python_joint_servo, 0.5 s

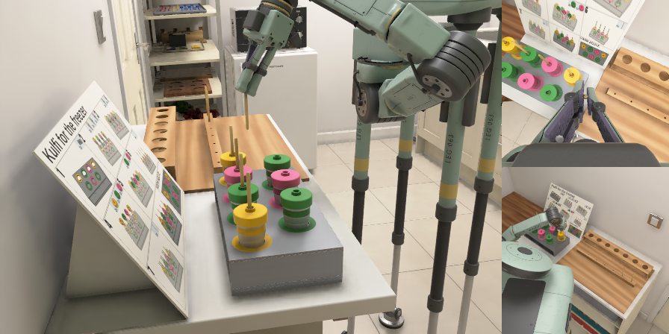R joints -58 109 45 118 76 103 118, 631 -53 1101, 49 -7 -87, -13 -99 1, 5. Torso joints 577. Base. Camera 1230 656 1296, -60 -71 -37, -75 66 -4
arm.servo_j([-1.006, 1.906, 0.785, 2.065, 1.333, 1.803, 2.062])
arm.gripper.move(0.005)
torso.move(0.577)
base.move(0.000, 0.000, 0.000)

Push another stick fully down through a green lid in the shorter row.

arm.servo_j([-1.185, 1.900, 0.846, 1.899, 1.407, 1.784, 2.249])
arm.gripper.move(0.000)
torso.move(0.576)
